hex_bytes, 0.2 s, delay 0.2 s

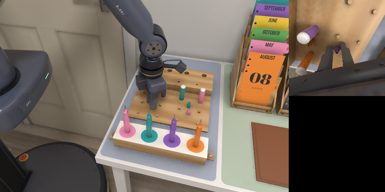R 15 524 525, 0 100 0, 33 0 -94, 22. Base. Camera 537, -1 69 73, 100 2 0

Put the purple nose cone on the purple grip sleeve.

800800800800800800E99800800800
